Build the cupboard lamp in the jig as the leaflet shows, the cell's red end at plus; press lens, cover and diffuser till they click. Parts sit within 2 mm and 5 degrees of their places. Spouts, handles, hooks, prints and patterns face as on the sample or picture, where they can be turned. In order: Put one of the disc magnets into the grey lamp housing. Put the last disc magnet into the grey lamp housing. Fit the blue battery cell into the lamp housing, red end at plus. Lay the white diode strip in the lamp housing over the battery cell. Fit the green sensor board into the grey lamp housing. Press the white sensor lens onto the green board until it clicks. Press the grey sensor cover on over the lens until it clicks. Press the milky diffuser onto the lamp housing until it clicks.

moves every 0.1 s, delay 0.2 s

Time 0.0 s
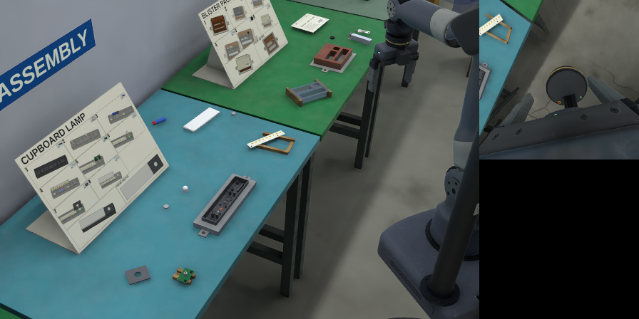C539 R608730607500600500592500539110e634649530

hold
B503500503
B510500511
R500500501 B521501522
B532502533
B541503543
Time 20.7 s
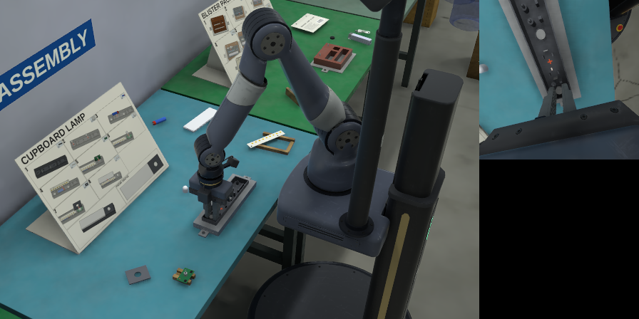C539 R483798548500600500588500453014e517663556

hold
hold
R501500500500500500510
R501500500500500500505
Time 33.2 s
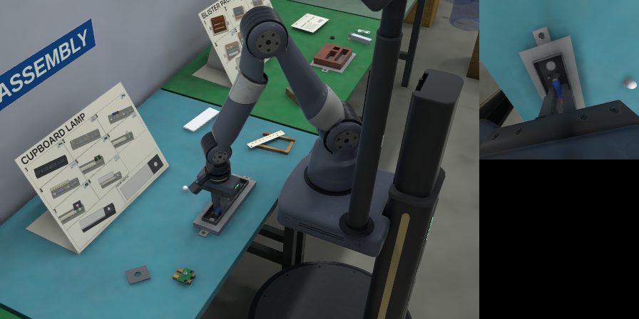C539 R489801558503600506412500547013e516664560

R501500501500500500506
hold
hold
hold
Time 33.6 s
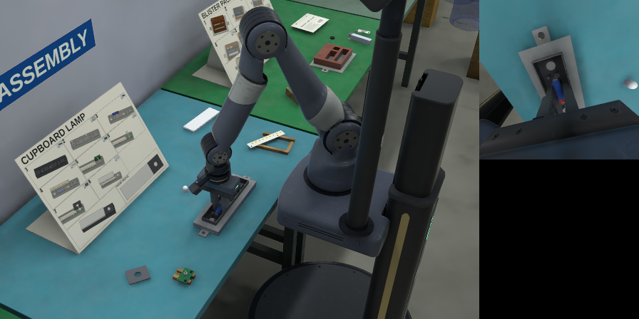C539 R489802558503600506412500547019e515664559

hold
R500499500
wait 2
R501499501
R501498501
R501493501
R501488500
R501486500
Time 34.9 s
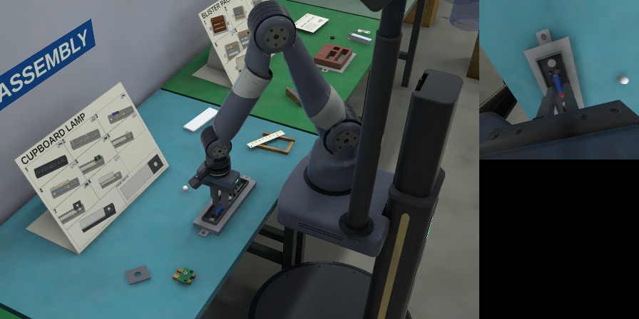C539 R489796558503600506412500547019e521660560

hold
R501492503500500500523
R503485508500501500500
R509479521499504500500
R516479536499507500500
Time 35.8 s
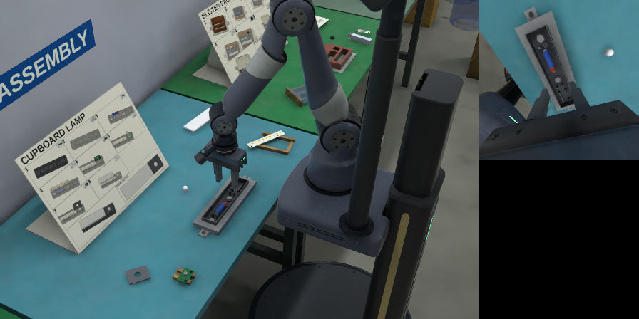C539 R494787569503600505415500553042e534653569

R527498563500515501500
R527500564500515501500
R527502565500514501500
R527504565500512501500
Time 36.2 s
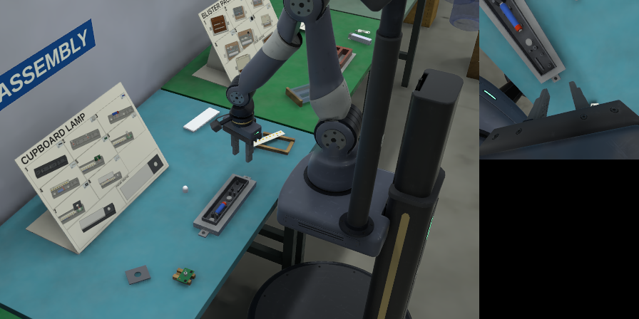C539 R505784595502600502427500568042e542651581

R527507564500510501500
R526511561500507500500
R522517550501504500500
R516522536
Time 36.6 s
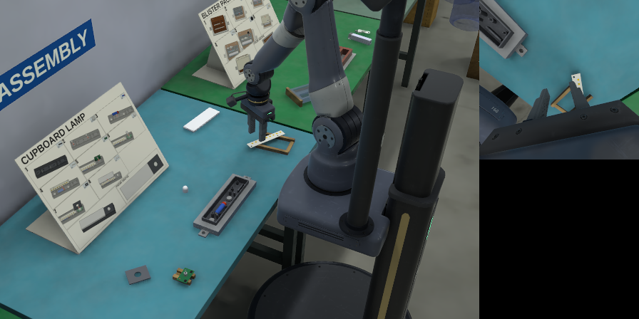C539 R518785625500600500443500582042e545653594

R508521519
R502516507
R501509501
hold
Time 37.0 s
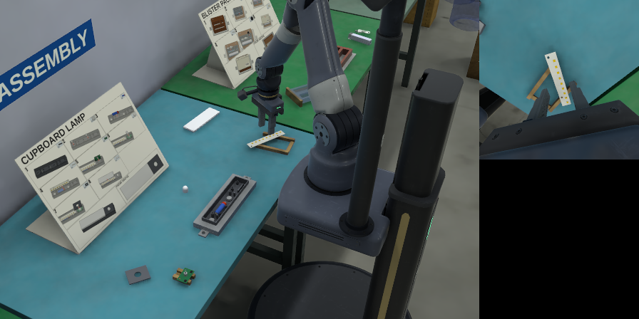C539 R525793641499600500446500584042e544659609

hold
hold
hold
hold
hold
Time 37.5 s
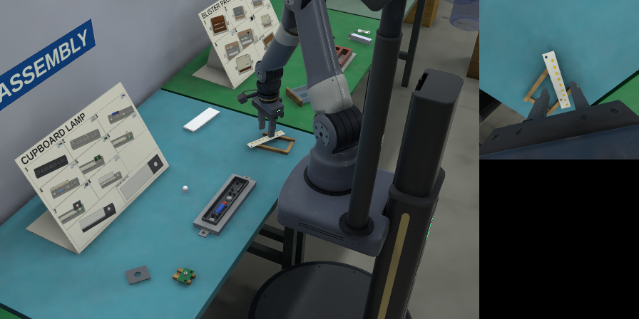C539 R525795642500600501446499584042e543660611

R499500499
hold
R500500500
hold
R501501500
R501508499
R501515498
R500516498
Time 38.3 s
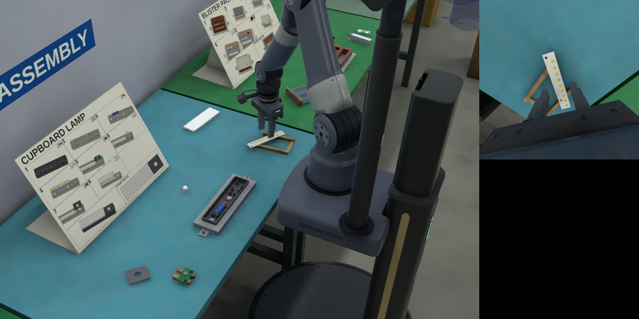C539 R525796642500600501446499584042e543661611

R500511499
R500506500
hold
hold
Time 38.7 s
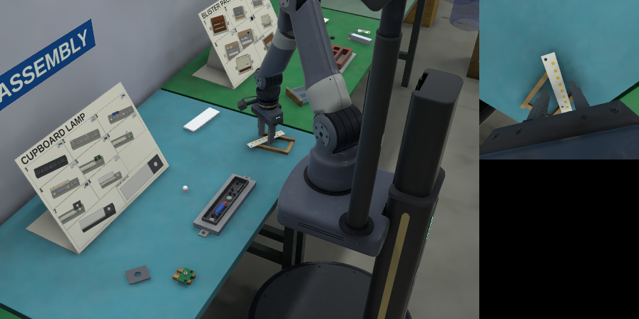C539 R525801641500600501446499584042e540664615

hold
R501499500500500500478
hold
hold
hold
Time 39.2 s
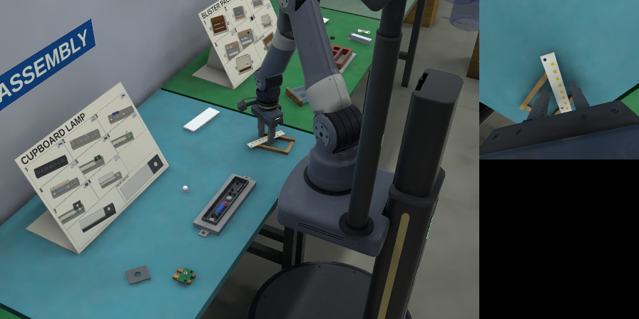C539 R525802641500600501446499584042e540664615

hold
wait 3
R500491499500501500500
R499481497500504500500
R494471486500515500500
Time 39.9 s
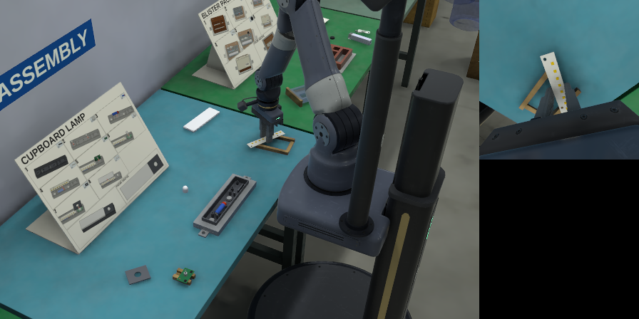C539 R525802641500600501446499584023e540664615

R489466474499529500500
R484470462499540500500
R482479455499547500500
R481488454500549500500
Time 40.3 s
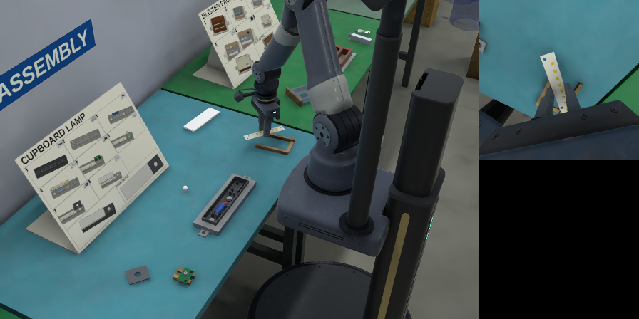C539 R522791636500600501466499594023e544657604

R482493457500549500500
R482495458499550501500
R483497458499550501500
R483499459499550501500
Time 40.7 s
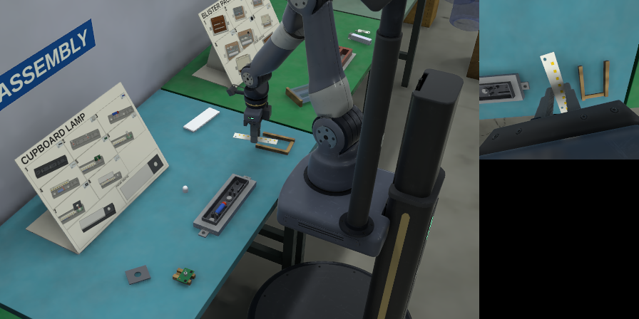C539 R514784617501600501536498593023e544652589

R483500459499550500500
R482501457499550500500
R481502455499549501500
R479503452499548501500
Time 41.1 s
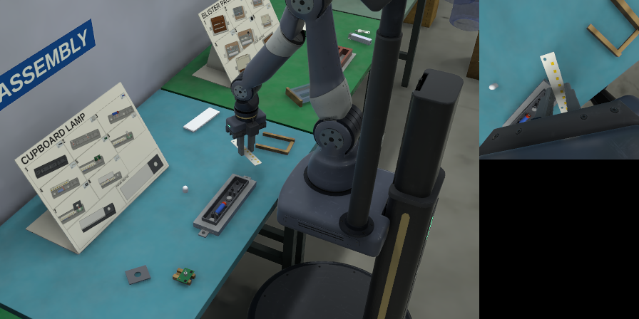C539 R507784599501600501590499544023e543651581

R477505447499545500500
R475509441499541500500
R477516445499527500500
R483522458
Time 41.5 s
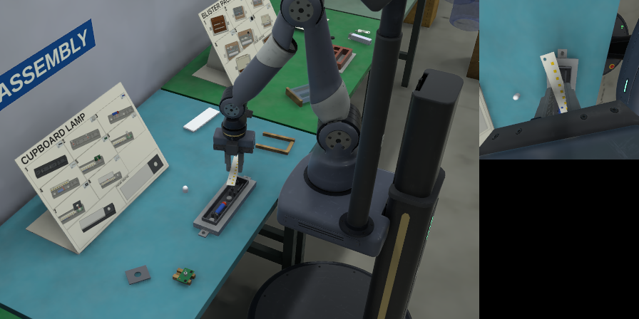C539 R498785578501600500597499475023e537652573

R490522477499502501500
R496518492
R500510499
hold
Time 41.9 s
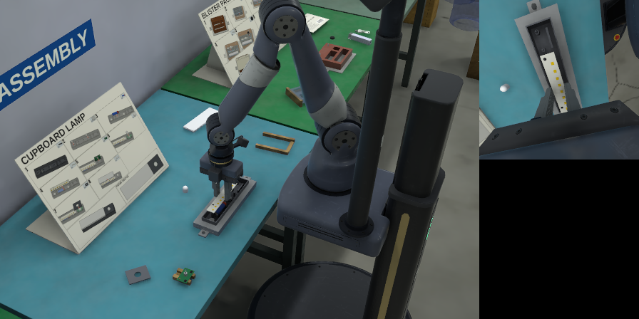C539 R490793560501600500588499453023e525658564

hold
hold
R500500501
hold
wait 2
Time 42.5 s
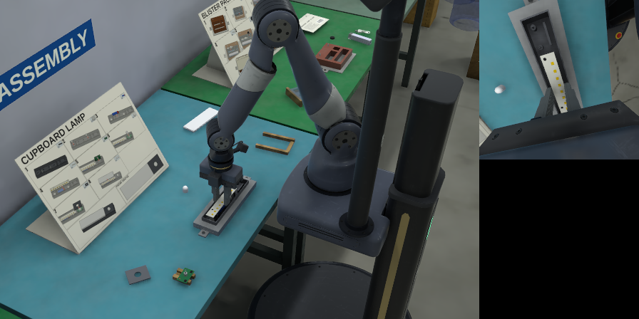C539 R490795560500600499588500453023e523659564

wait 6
R501499501
hold
hold
hold
R501502501
R501505501500499500500
R501505501
R501504501
hold
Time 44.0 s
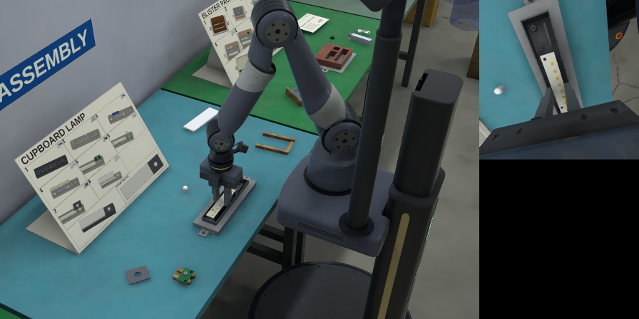C539 R490796560500600500589500454023e521660564

hold
hold
R501500500500500500510
R501500500500500500506
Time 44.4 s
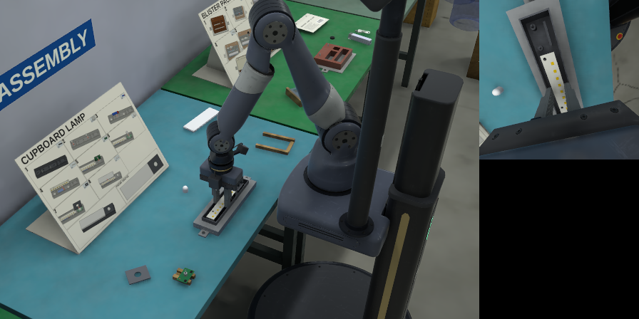C539 R490797560500600500589500454023e520660564

hold
hold
hold
hold
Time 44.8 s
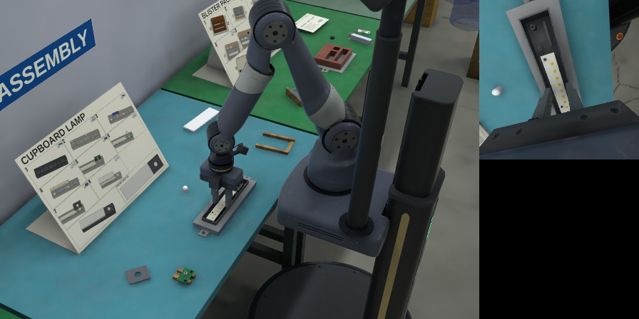C539 R490797560500600500589500454029e521660564

R500493500
R499484498
R496476488
R492474475
R486477459500499500500
R483483447
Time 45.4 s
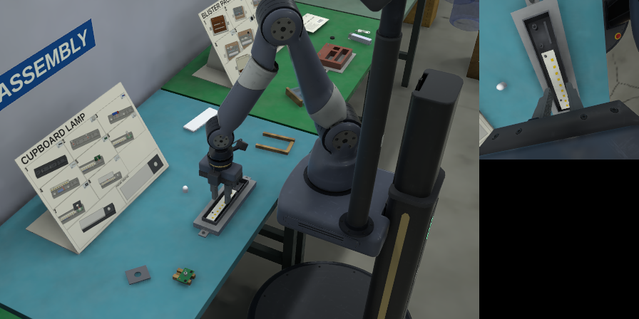C539 R489792558500600500589500454029e526657563

R480490441500499500500
R480495441499498500500
R480499440
R480502441499499500500
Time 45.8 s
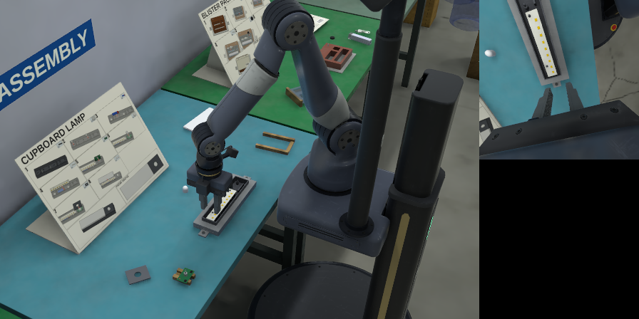C539 R482784537500600500589500455029e528657554

R480505441500499500500
R481508444
R486513456
R490518470499500500500
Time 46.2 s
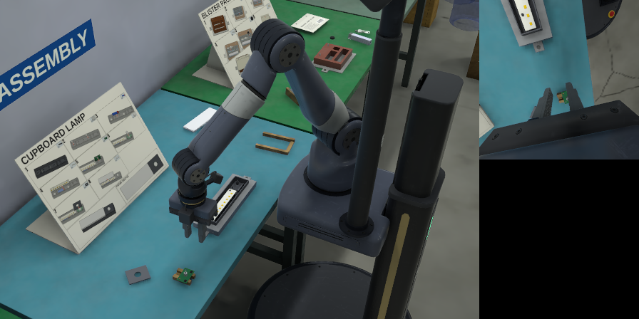C539 R474784515500600500590500457029e522664541

R495517486
R498513496
R500506500
R501502501
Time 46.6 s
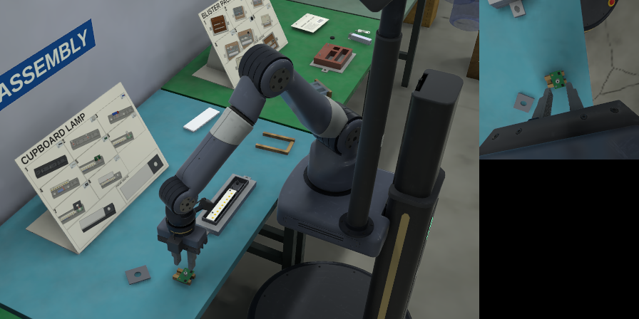C539 R468791497501600501590500457029e516673532

hold
hold
hold
hold
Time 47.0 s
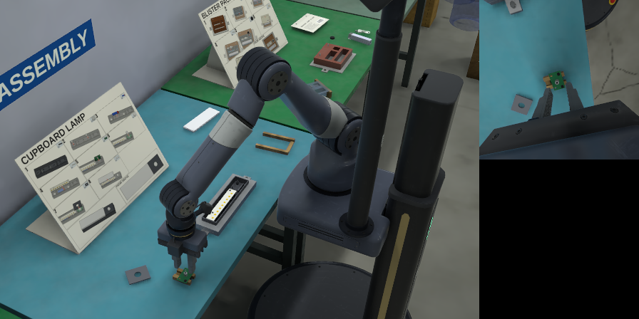C539 R468793497500600500590500457029e515674531

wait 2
R500505503
R500510506
R501514505
R501515503
R501512501
R501507501
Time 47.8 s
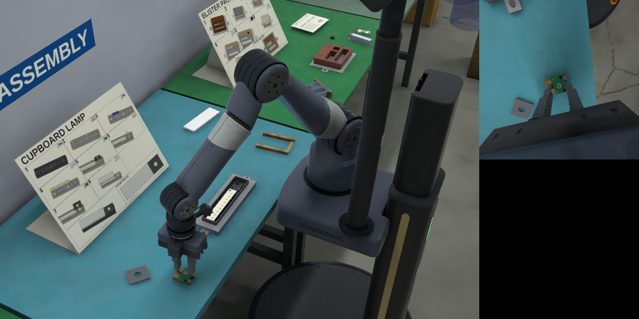C539 R467797499500600500590500457029e514675531

R501503501
hold
hold
hold
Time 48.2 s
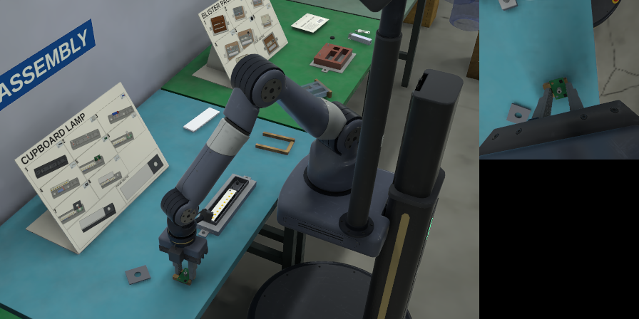C539 R468801499500600500590500457029e512678530

R501499500500500500477
hold
hold
R500500501
hold
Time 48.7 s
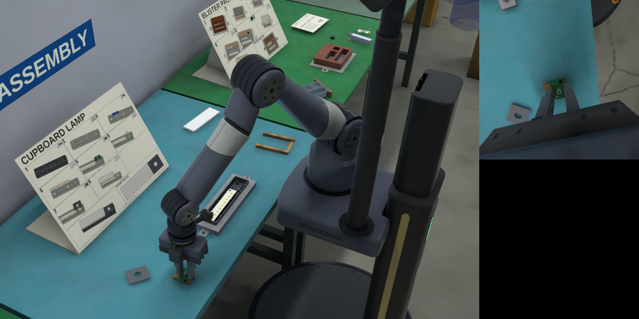C539 R468801499500600500590500457017e512678530

hold
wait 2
R501491501
R502482503
R506472514
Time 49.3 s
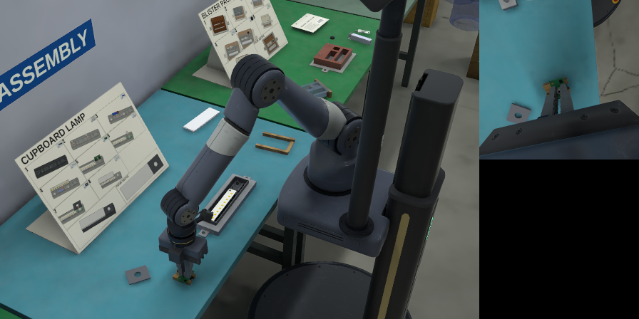C539 R468801499500600500590500457008e512678530

R511467528
R517471544
R522479557500501500500
R525486564
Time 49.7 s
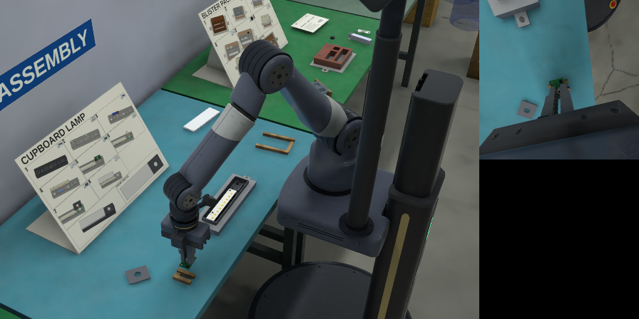C539 R469792503500600500590500457008e518670536

R526492565500502500500
R526496565
R526499566
R526501566501501500500
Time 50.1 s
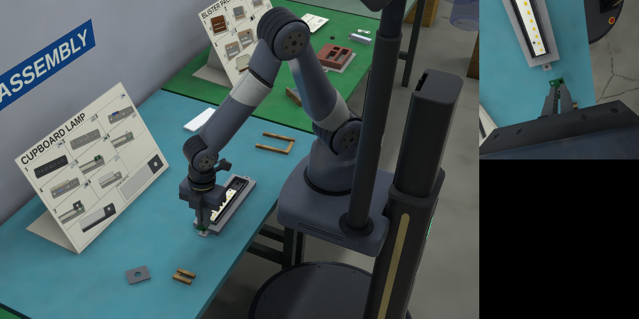C539 R480784530500600499590500455008e527658551

R526503566
R526505566501501500500
R525509563
R521515553
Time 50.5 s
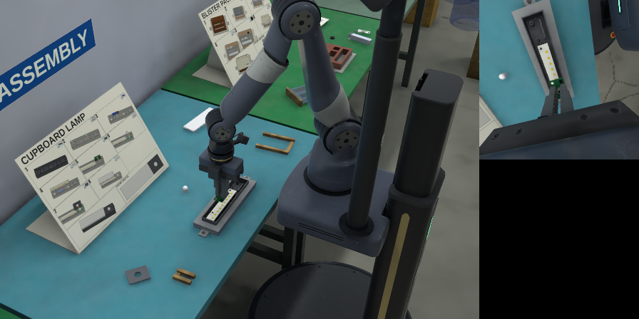C539 R492784558500600499589500454008e534653564

R515519540
R508519523
R503516508
R501509501
